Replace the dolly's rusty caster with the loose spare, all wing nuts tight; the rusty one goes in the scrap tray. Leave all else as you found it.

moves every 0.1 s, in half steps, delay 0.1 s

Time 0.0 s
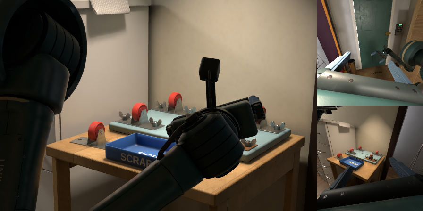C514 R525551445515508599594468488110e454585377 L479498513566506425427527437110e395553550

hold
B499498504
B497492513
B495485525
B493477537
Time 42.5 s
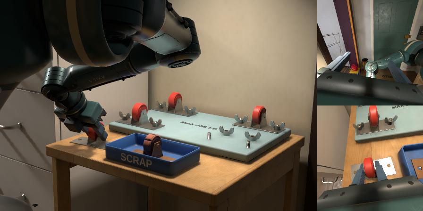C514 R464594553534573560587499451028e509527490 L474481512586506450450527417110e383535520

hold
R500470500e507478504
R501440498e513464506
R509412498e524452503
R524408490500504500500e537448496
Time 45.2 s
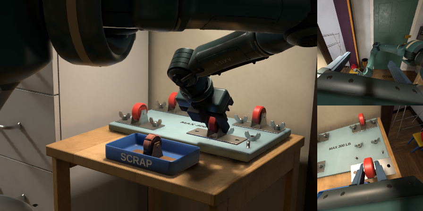C514 R537580526541573555581500441028e558510442 L474481512586506450450527417110e383535520

R530498542
R535496552502498501500
R530496546
R524502532e492496521
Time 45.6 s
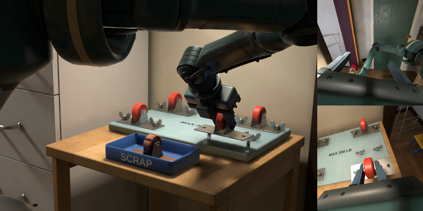C514 R543580535540573556581500441028e558510445 L474481513586506450450527417110e383535520

R515510521
R505512510
R501514502
R500510500
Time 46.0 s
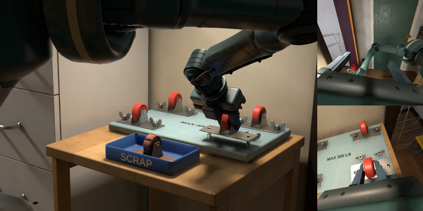C514 R545583539540573556581500442028e556511448 L474481513586506450450527417110e382535520

R500508500
R499508498
R499510498
hold
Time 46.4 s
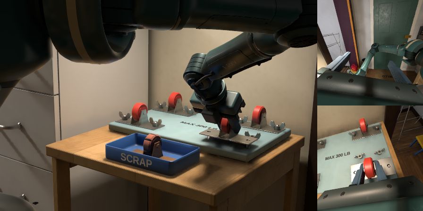C514 R545585539540573556581500442028e556512449 L474481513586506450450527417110e382535520

hold
R500498500
hold
R500500500
R500506500
R500514500
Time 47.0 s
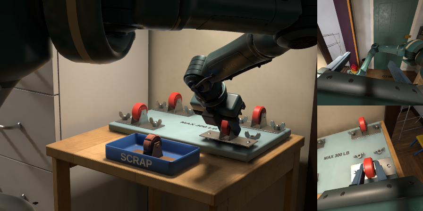C514 R545586539540573556581500442028e556512449 L474481512586506450450527417110e382535520

R500514500
R500510500500500500527
hold
hold
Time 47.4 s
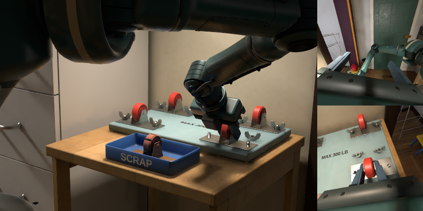C514 R545588539540573556581500442029e556513449 L474480512586506450450527417110e382535520

R500502500
hold
hold
hold
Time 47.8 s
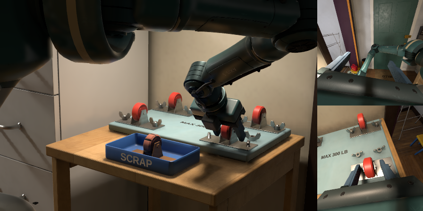C514 R545588539540573556581500442055e556513449 L474481512586506450450527417110e382535520

hold
R495468494
R492438491498496499478
R491434495495484503500
R491450504490470507500
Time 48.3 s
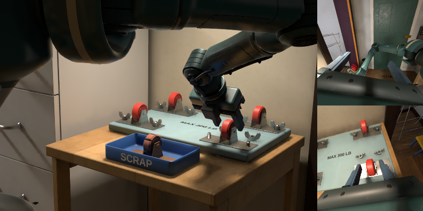C514 R544580538538573556583500444046e557511447 L474480512586506450450527417110e382535520

R490466512483454510500e509464482
R493474519477442508500e502462494 Le501502502
R493482523475438507500e494464513
R495490526476440505500
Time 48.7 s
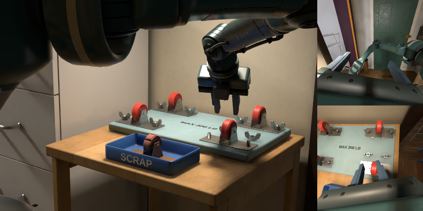C514 R543573540514583554597499476033e558504443 L474481512586506450450527417110e383535520

R496496528475438501500
R498502529473434499500
R499508527473430494500
R499510527473430492500
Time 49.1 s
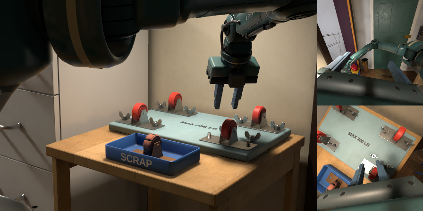C514 R542573547490593534596499529033e553502456 L474480512586506450450527417110e383535520

R501514525476430489500
R504520522477432485500
R508526517480434482500
R507530512483436479500
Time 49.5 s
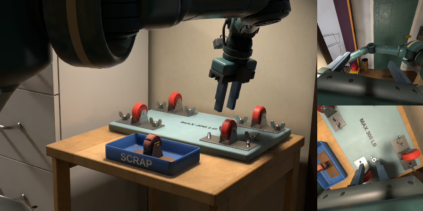C514 R543576551487598513574501567033e545505468 L474481512586506450450527417110e383535520

R508528509487444480500
R508524507491454481500
R507518504494466486500
R504508501496484493500
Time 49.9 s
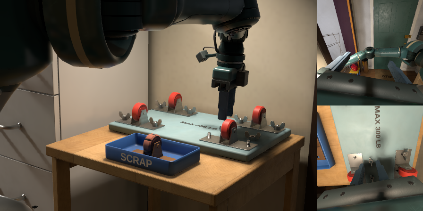C514 R544582553499600500541500591033e533510480 L474481512586506450450527417110e383535520

hold
hold
hold
hold
R502520499500510500491
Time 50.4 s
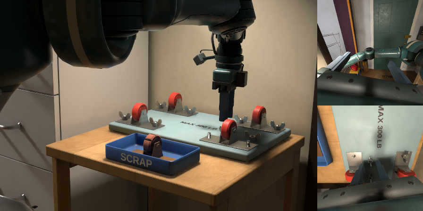C514 R544582553500600500540500592033e533510481 L474481512586506450450527417110e383535520

R507540498500518500500
R505548497500514500500
R502540501
R500526500500502500500
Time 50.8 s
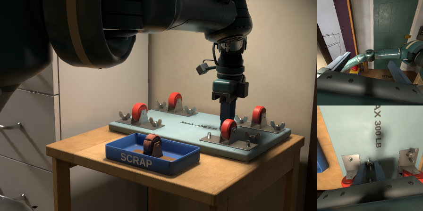C514 R545590553500600500548500588024e531514482 L474481512586506450450527417110e383535520

R500510500500500500476
hold
hold
hold
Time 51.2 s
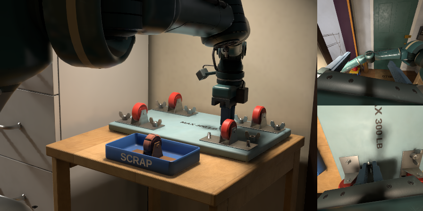C514 R545592553500600500548500588015e530516482 L474481512586506450450527417110e383535520

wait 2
R500472500500498500500
R498444499500494500500
R493422496500488500500
R483422487500482500500
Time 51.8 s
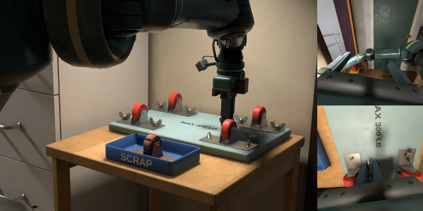C514 R545585553500600500545500589015e532512481 L474481512586506450450527417110e383535520

R464442475500482500500e539446467 Le501500498
R448470464499484502500
R450502465499486502500
R464522473499488502500
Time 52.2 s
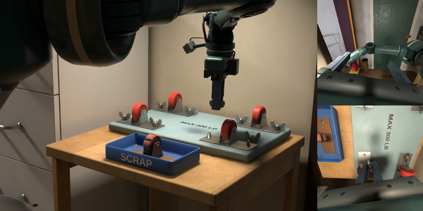C514 R537574547500600500533500594015e540502474 L474480512586506450450527417110e383535520

R481530486500490500500
R495528494500492500500
R501518498
hold
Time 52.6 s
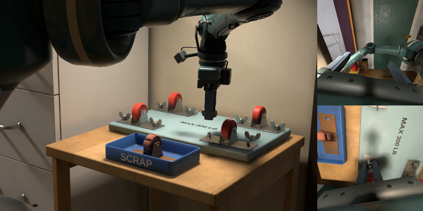C514 R533580544500600500526500596015e542503472 L474481512586506450450527417110e383535520

hold
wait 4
R502522501
R502542501
R500540500
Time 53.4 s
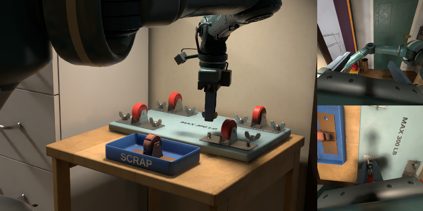C514 R533583544500600500527500596015e541506473 L474480512586506450450527417110e383535520

R500524500500502500500
R500514500500518500500
R500510500500534500500
R500506500500544500500
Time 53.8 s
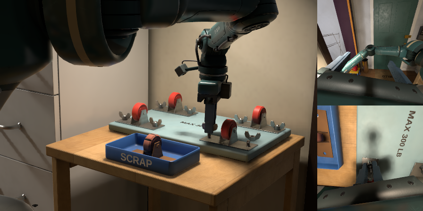C514 R533588544500600500532500595015e541508473 L474480512586506450450527417110e383535520

R500506500500546500500
R500506500500530500500
hold
hold
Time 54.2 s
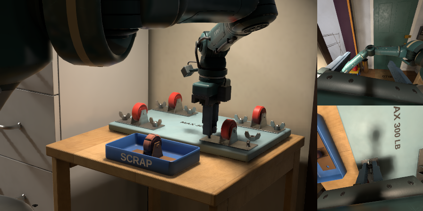C514 R533589544500600500557500582015e540508474 L474481512586506450450527417110e383535520

R500502500
R500506500
R500508500
R500506500498508499500
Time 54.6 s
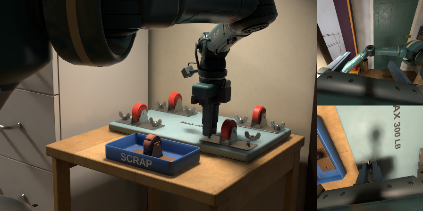C514 R533590544500600500558500582015e540508474 L474481512586506450450527417110e383535520

R500504500498548499500
R500504500500588500500
R500504500499610502500e496488505
R500504500498606501510
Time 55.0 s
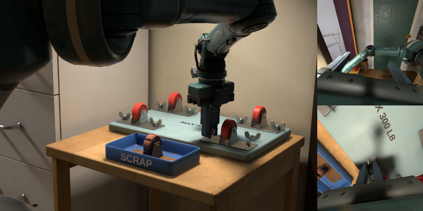C514 R533590544500600500587500550015e540509474 L474480512586506450450527417110e383535520

R500504500498568499500
hold
R500498500500504500500
R500492500500494500500
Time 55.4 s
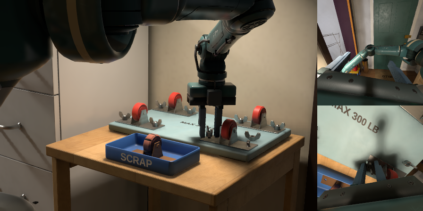C514 R533591544500600500599500511025e539507475 L474481513586506450450527417110e382535520

R499472502502460501500
R498452501502426501475
R488460499500410500500
R475484493500410500500
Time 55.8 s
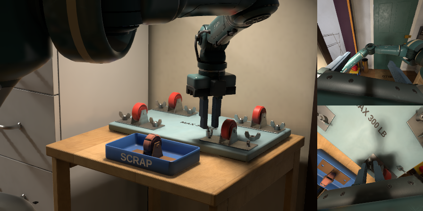C514 R533584544500600500589500546015e541504474 L474481512586506450450527417110e382535520

R470498497500428500500
R474504505500452500500
R483518516500476500500
R499528525
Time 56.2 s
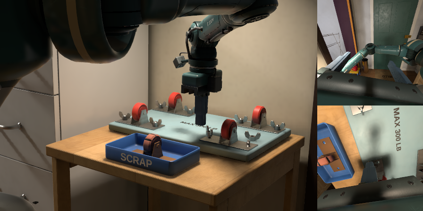C514 R527584544500600500558500581000e540504474 L474480512586506450450527417110e382535520

R527520535
R552508536
R563502504
R558500465
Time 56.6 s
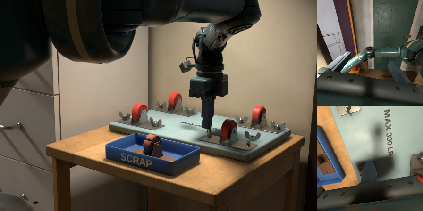C514 R535588550499600500558501582000e535509478 L474481513586506450450527417110e382535520

R530500438
R489500430
R449500454
R429500488
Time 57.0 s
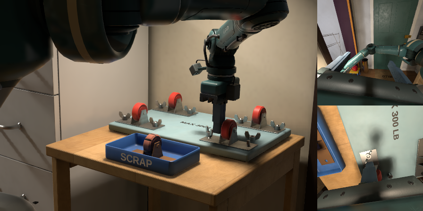C514 R537588539500600500558500581000e544507470 L474481512586506450450527417110e383535520

R440500535
R468500566
R512500568
R548500549
